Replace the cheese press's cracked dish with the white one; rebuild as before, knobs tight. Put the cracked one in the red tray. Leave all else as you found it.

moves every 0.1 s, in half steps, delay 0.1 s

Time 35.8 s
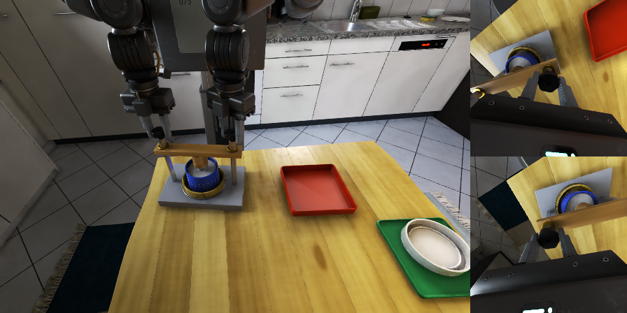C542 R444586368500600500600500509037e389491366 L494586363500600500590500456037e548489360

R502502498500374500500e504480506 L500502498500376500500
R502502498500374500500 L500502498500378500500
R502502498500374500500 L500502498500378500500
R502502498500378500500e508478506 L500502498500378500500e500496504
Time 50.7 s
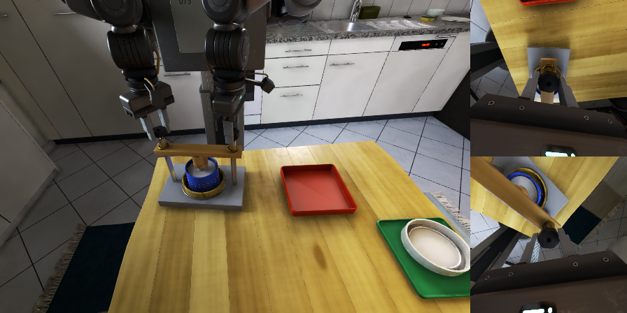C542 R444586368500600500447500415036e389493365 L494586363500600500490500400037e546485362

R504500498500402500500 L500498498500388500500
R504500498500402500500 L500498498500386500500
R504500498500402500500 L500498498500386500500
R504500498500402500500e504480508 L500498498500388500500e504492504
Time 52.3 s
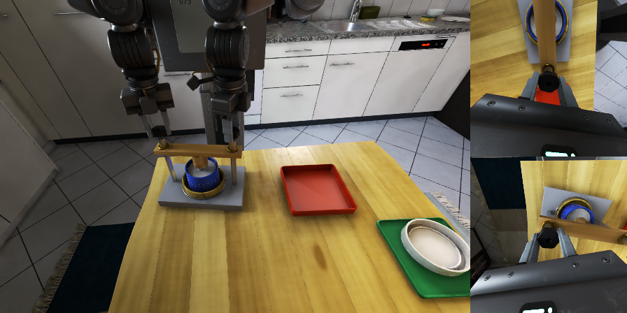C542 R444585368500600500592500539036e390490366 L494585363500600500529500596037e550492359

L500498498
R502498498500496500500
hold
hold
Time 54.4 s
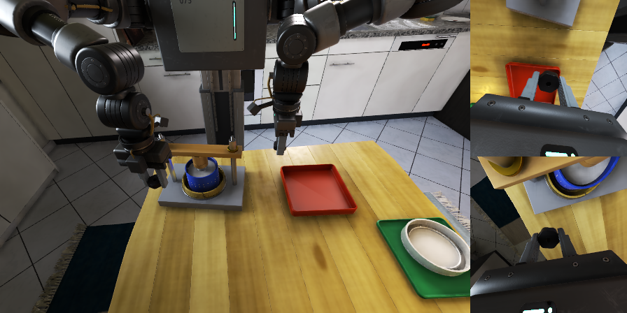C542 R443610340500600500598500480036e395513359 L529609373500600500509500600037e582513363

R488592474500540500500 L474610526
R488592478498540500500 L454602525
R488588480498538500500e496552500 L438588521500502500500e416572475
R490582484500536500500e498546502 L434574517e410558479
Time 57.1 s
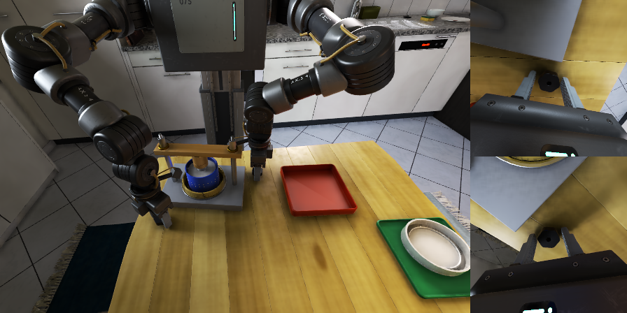C542 R440636335500600500581500442050e398534359 L514637380500600500510500600050e563539357

R482428510500524500500 L520466488
R470420522500534500500 L542462479
R460420535502540500490 L562454467500500500490
R453422545502542500500e422430525 L571442457
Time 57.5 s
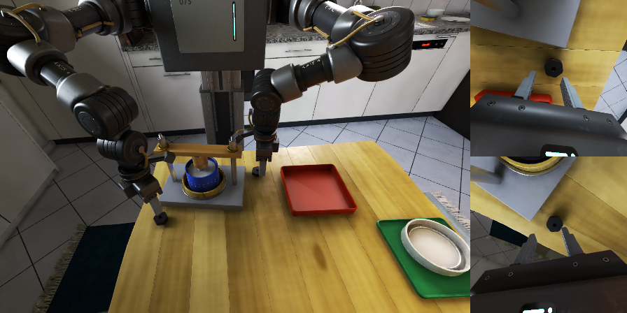C542 R434621340500600499568499426045e387524361 L521628377500600499510501600050e572531359

R455424551502540500500 L563430455
R461424555502540500500 L539422455e548414521
R469424560502540500500e444428531 L511418458e518410512
R481424560502542500500e464414529 L477418462
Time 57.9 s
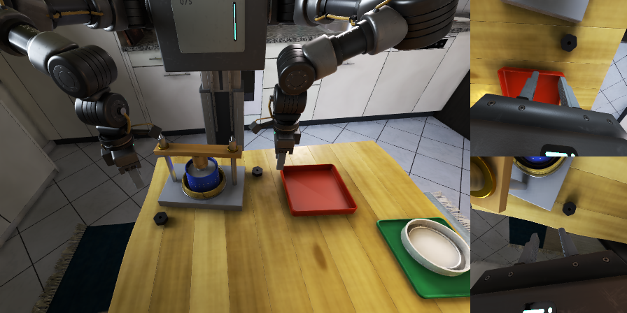C542 R427605351500600499545499411040e375512366 L529613369500600499510501600040e583516363

R497422562502542500500e482418526 L450416467
R521426558502540500500e502422518 L428422475
R541430553502540500500e528412512 L414430481
R559446543502538500500e554418503 L402444487
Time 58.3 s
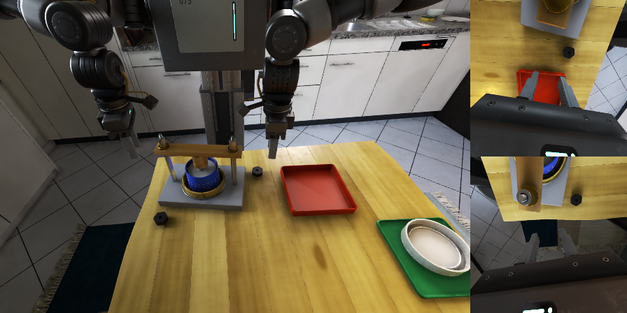C542 R428591361500600499523499403040e373502369 L519598364500600499510501600040e576506361

R570464533502536502500e568440493 L396452491
R568494521502530500500e564476485 L402468495
R556518511502526500500e556496483 L414484497
R536536502502520498500e538510485 L440504497
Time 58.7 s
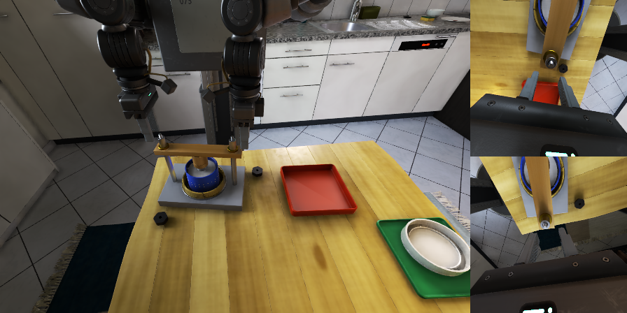C542 R442586368499600499497499400040e387493366 L498589363500600499510501600040e554497358

R518542498502514500500 L464518497
R508538496502508500500 L486526496
R504530496500504500500 L496526496
R502518496 L500518496
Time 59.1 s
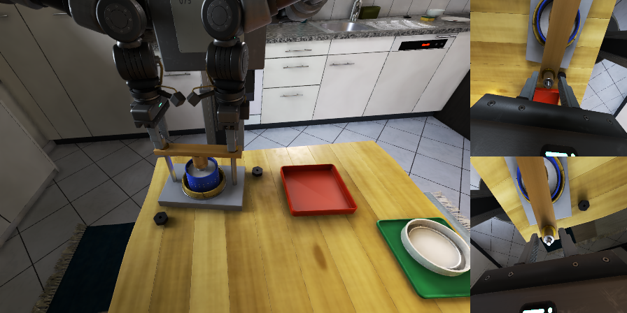C542 R444593368499600500490500400040e390498363 L494593363500600499510501600040e549500357

hold
hold
R500502498500500500473 L500504498502500500473
hold
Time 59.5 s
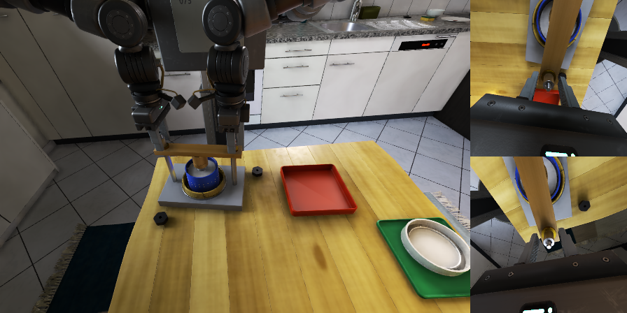C542 R444594368500600500490500400040e390499363 L494593363500600499510501600040e549501357

hold
hold
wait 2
R502504496500500500494 L498502496500500500493
L498502496500500500504
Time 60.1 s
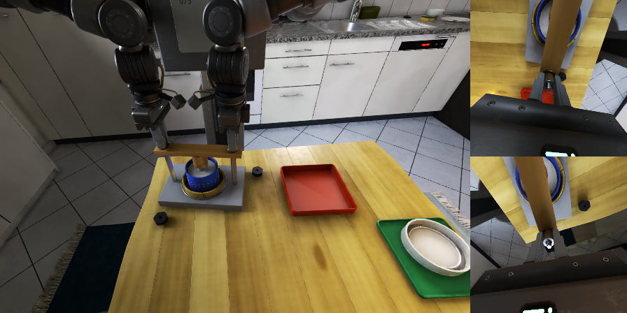C542 R444594368499600500490500400018e390499363 L494593363500600500510500600019e549501357

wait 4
R500488496 L500490498
R500474496 L500474498
R500460496 L500462496
R500458498 L498458498
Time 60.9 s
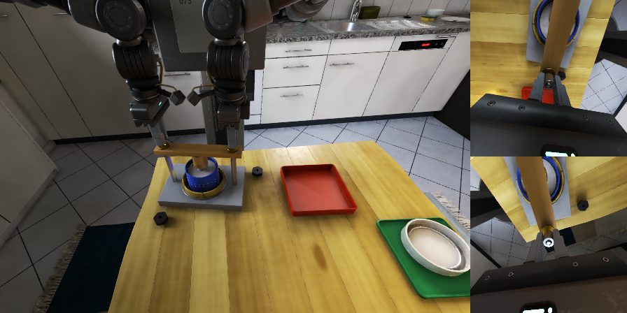C542 R444589368500600500490500400018e389495364 L494589363500600500510500600019e550497358

R500454498 L500458498
R502456494 L502456496
R504458482 L508458494
R510464468 L520462492
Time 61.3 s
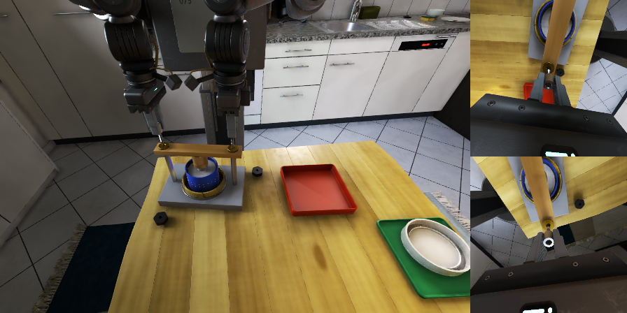C542 R444581368500600500490499401018e388490367 L494581363500600500510500600019e551493359

R517480448 L536480486
R525500430e526488498 L552500479
R531528416e538506489 L562530471e556504511
R535552412e544524481 L566556467e558522505
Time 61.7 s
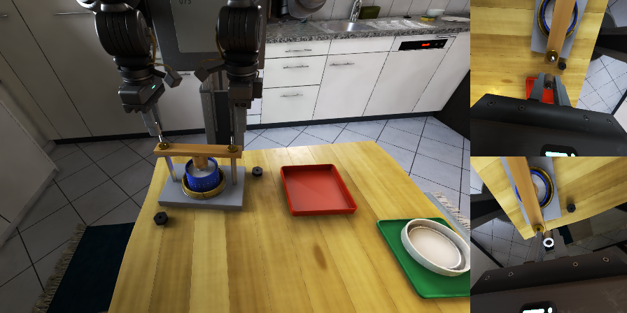C542 R447577358500600500490500400018e391487367 L502577361500600500510500600019e558489361

R535574416e546542475 L564578467e554538501
R531586426500500498500e544550477 L556590469
R527598438 L546600473
R523602448 L538602477
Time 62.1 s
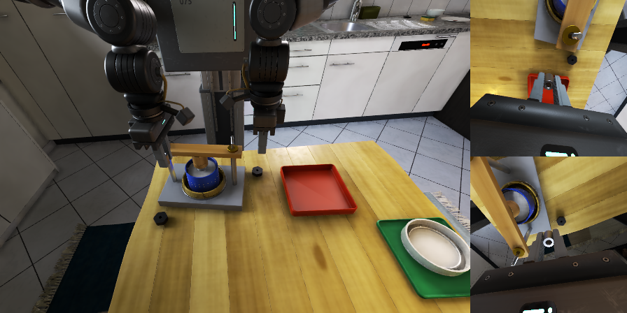C542 R454594342500600501490501400018e404500361 L515595355500600500510500600019e569502360

R519608458 L530604480
R516614464 L526608482
R512616470 L520612486
R510616478e524566494 L514610488e502562498
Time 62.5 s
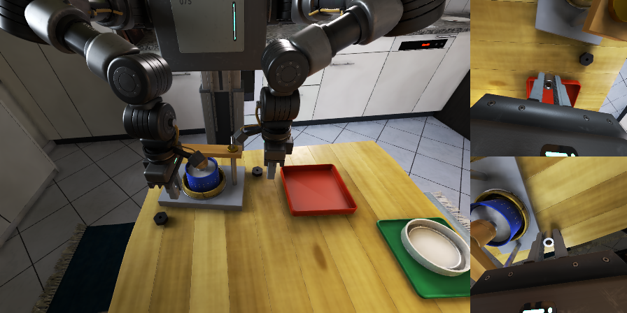C542 R457614335500600501490501400018e411516358 L521616352500600500510500600019e572518359

R508612484 L508606492
R504604490 L504594494
R502582494 L502574496
R500562496 L502556496
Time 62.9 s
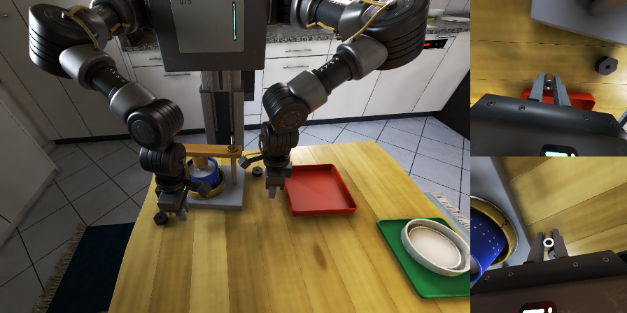C542 R458632333500600501490501400018e416527357 L522632351500600500510500600019e571528358

R502542496 L500538496
R502532498500500500518 L500528498500500500518
R500518498 L500516498
R500510496
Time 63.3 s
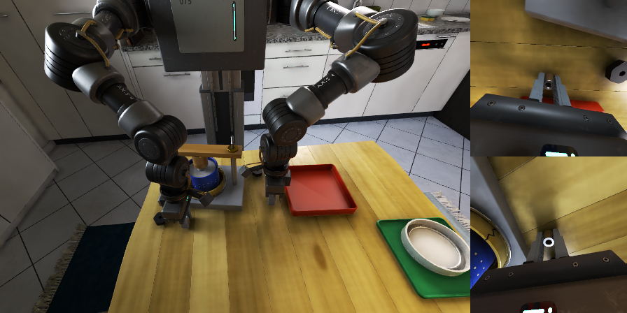C542 R459639333500600500490500400034e418535358 L522639351500600500510500600021e570535358

hold
hold
R500504496 L500504496
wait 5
R500506496
hold
hold
R500488496
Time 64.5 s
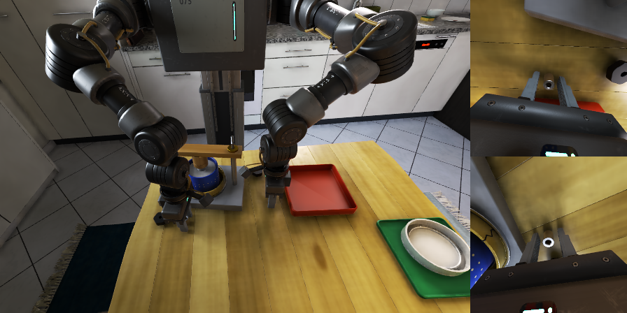C542 R458640333500600500490500400036e418535358 L522639351500600500510500600037e570535358

R500470496
R502446496
R502434500e478426494 L500500498
R502414500e474412498 L500484498
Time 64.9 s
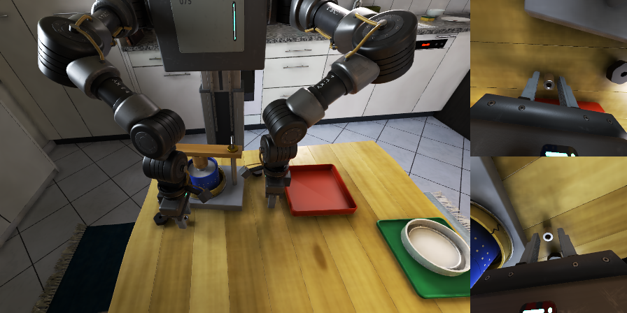C542 R458632333500600500490500400036e415528357 L522639351500600500510500600037e570535358

R504404506500500500512 L500464498
R506396514 L498440498e516440500
R508394522 L496420498
R508400534 L492402502
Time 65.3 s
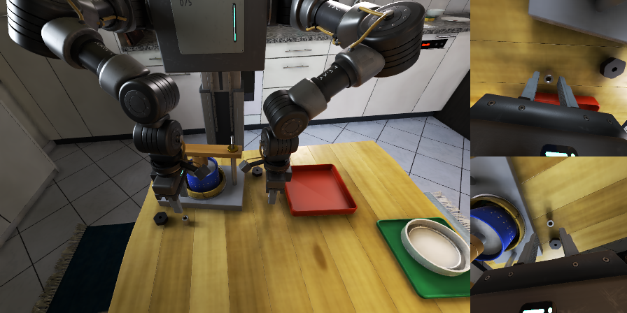C542 R459612335501600499490499400048e411512358 L522630351500600500510500600037e571526358

R507408546 L486392508500500500512
R505418562 L476384510
R499430576 L466388516e484400508
R485448586 L450396519e466404506
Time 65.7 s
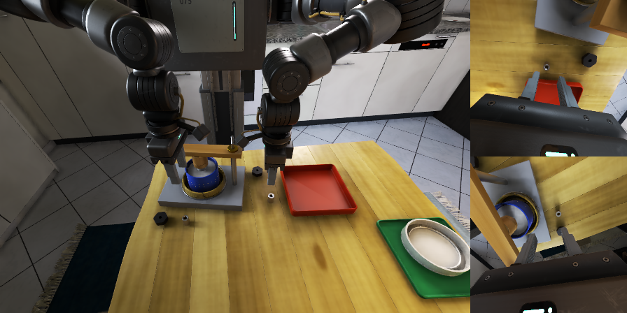C542 R460594346500600499490499400048e406500360 L519608353499600499510501600046e571510359

R469466588 L438406523
R449484579e448462519 L424422527
R439500565 L418444529
R439514543 L420478527
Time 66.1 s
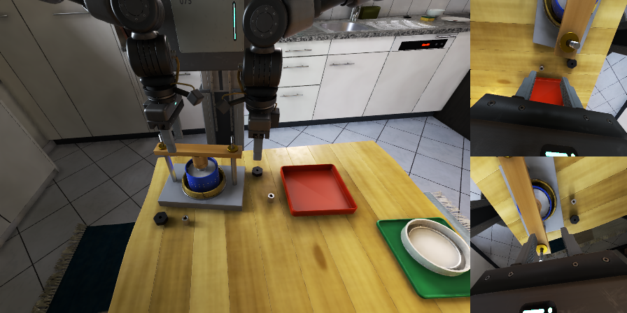C542 R453587363500600499490499400048e396494363 L506590359500600499510501600049e560498359

R448528525 L432504521
R466536510 L452528513
R486538502502500502500 L474538504
R498534498 L492540500
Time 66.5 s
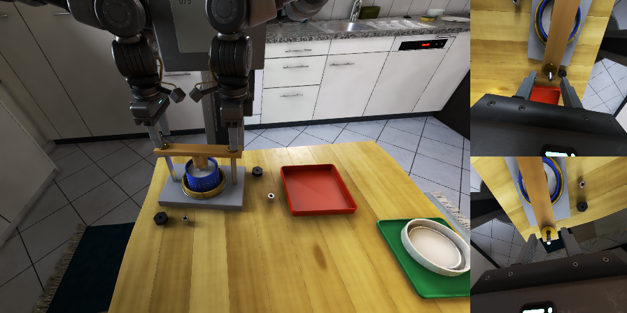C542 R444591368501600500490500400048e389498364 L494591363500600500510500600049e550500357

R502528496 L500532498
R502518496 L500520498
hold
hold
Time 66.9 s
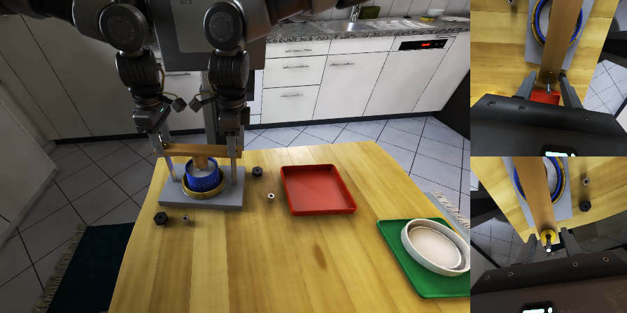C542 R444596368500600500490500400048e390501363 L494596363500600500510500600049e549503356

R500504498500500500475 L500502496500500500475
hold
hold
hold
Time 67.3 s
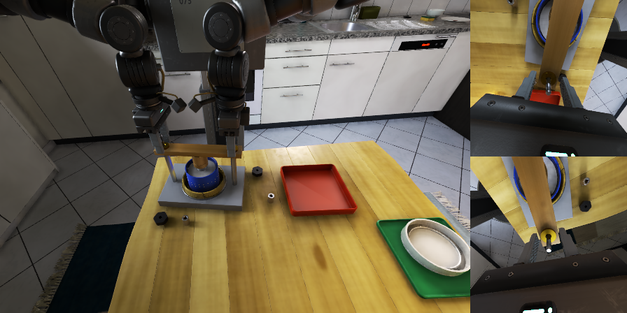C542 R444596368500600500490500400030e390501363 L494595363500600499510501600036e549503356

R500502496
hold
R502502496500500500492 L498504498502500500492
hold
hold
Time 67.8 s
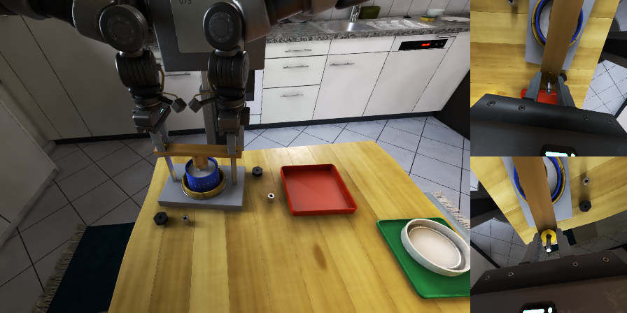C542 R444596368500600500490500400029e390501363 L494595363500600500510500600029e549503356

hold
R500488496 L500490496
R500472496 L500474496
R500458496 L500460496
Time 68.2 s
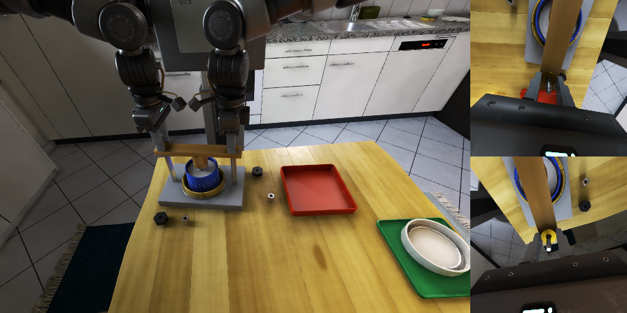C542 R444593368500600500490500400029e389499363 L494593363500600500510500600029e550502356

R500456498 L498456498e500444516
R500454498 L498456498e500446516
R502454496 L500456498
R506454488 L506456496500500500500
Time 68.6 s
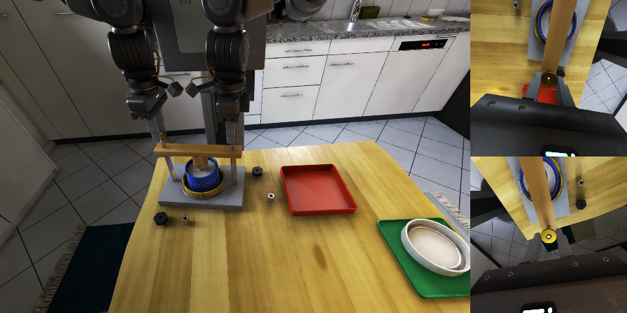C542 R444585368500600499490499400029e388494365 L494585363500600500510500600029e550495358

R514460478 L514458496
R525476462e520466508 L530472496
R535496444e536482498 L546490497e542462523
R545528431e548508487 L562522497e548474519
